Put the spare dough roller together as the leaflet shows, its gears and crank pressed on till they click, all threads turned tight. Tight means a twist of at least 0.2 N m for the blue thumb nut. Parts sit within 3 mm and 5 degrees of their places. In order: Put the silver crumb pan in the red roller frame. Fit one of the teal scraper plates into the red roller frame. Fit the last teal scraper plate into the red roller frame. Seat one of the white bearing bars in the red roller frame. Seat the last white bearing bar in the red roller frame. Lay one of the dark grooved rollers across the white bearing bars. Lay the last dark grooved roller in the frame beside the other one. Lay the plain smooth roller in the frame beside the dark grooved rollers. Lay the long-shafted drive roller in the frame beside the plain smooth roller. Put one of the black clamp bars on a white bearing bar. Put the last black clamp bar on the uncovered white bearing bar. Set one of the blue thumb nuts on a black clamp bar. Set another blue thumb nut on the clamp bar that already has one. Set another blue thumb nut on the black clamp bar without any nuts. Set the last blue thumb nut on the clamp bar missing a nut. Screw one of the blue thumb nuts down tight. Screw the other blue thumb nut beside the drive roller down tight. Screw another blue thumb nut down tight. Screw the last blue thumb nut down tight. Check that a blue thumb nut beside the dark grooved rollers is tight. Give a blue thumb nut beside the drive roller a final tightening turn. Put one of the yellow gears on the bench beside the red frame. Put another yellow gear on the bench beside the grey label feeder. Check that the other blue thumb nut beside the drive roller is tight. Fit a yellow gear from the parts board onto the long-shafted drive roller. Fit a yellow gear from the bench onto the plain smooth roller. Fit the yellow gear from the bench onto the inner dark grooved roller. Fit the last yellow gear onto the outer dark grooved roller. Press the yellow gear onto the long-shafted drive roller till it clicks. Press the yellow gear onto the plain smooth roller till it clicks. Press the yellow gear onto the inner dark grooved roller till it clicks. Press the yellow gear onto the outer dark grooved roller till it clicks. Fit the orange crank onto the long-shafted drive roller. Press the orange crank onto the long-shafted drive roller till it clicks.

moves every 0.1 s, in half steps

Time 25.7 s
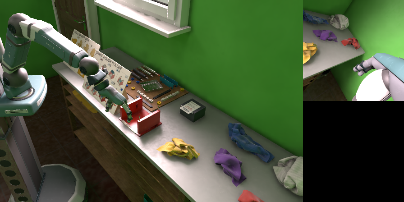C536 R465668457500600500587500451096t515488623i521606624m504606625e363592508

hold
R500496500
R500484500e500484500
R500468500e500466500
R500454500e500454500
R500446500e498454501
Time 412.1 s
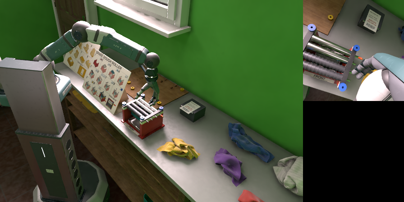C536 R492692514446580475573560533081t515499625i521594625m505595626e419608536

R487500467500404500500
R490500470500404500500
R492500471500406500500
R495500474500406500500
R498504478499404502500
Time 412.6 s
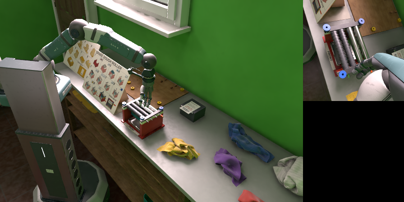C536 R491692506478580444530560574081t515499625i521594625m505595626e416606536

R501510481499404502500
R503516486500404500500
R505522493500404500500
R507528498500404500500
R510538502500406500500
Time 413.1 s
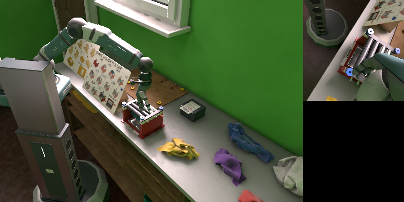C536 R495698503532580449458560568081t515499625i521594625m505595626e415604536

R510544506500412500500
R510542508500428500500
R505534508500446500500
R502520505500468500500
hold
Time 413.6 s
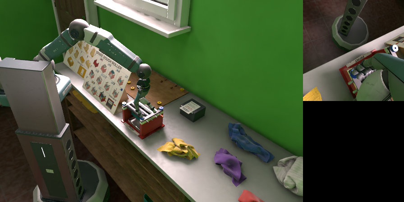C536 R497706506552580470431560540081t515499625i521594625m505595626e416606535

hold
hold
R500508500
R501516498500510500500
R492514493500550500500
R485508488500596500500
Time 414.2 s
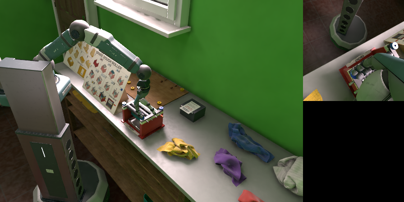C536 R496708505548580464436560548079t515499625i521592626m504594625e417607535

R482508486500622500500
R478506489500626500500i500504500
R476506495498628499500i500505499m499502500
R474506501499628497500i500506499
R476506508500628500500i500507499
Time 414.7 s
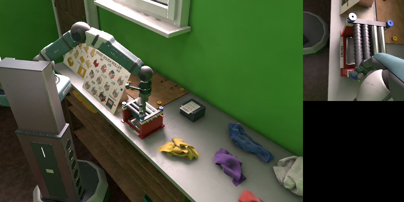C536 R488708502490580441514560579078t515499625i521590626m504593625e418608534

R479506511500628500500i501508499
R483506517500628500500i501509499m500503500
R486506520500628500500
R491506524500628500500i501510499
R496506526500628500500i501511498
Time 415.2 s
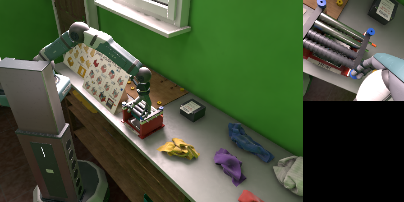C536 R483708507445580477574560531078t515499625i521591626m504594625e417608532

R503506527500628500500m499503500
R509506527500626500500i501512498
R515506523500628500500i501512498
R518506520502628501500i501513498
R522506515501628503500m500503501
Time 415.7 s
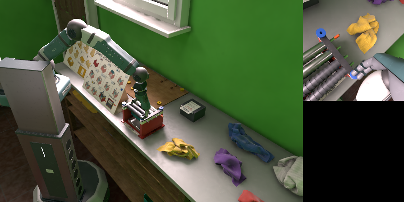C536 R485708517461580545554559440079t515499625i521592626m503595625e415605533

R526506510501628503500
R528508505502628501500i502512497
R527508498500626500500i502512497m501502500
R526508493502626501500
R524508488501628503500m501501500
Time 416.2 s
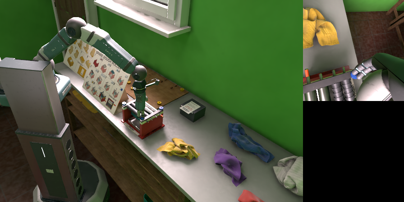C536 R494707518523580556470560426081t515499625i521595625m504596626e414604535

R520510482502628501500
R515510478500626500500i502510498
R509510476500628500500i502510498
R506508474502620501500
R502498484500578500500i501510498m500500499
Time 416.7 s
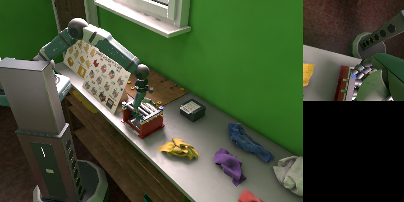C536 R499707511560580510422560486081t515499625i522595625m505596626e416605535

R500488494500524500500m500499500
R499486508500456500500i501507498
R497490518500406500500i500499500
R493496523500380500500i499492502
R491500524500374500500i499492502
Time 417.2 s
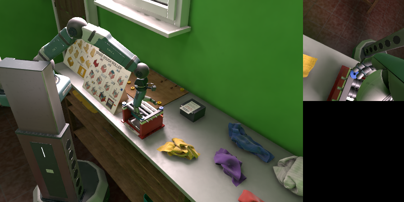C536 R498705513553580528429560462084t515499625i522601624m505595626e414604535

R484500519500374500500i499494501
R481500516500374500500
R477498510501374498500i500498500
R476500506501374498500i500499500
R474500501500374500500
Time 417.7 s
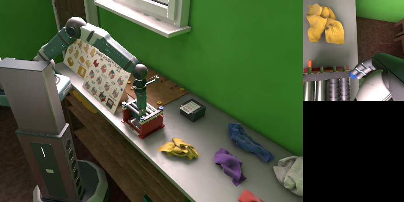C536 R491705518498580560503560420081t515499625i521594625m505595626e413603534

R474500494500374500500
R476500489500374500500
R480500486500374500500
R484500481500374500500
R487500478500374500500
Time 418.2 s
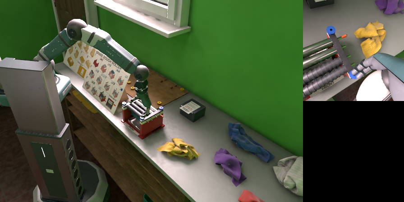C536 R483705514445580524573560468080t515499625i521594625m505595626e415605533

R494500476500374500500
R499500474500374500500
R505500476500374500500
R511500476500374500500
R516500481500374500500
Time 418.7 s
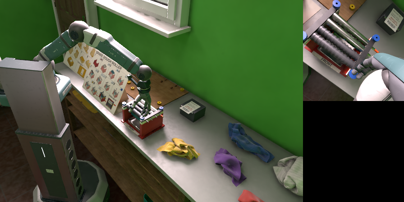C536 R483705506451580466566560545080t515499625i521594625m505595626e417607533

R519500484500374500500
R521500489500374500500
R524500494500374500500
R524500499500374500500
R524502505500374500500
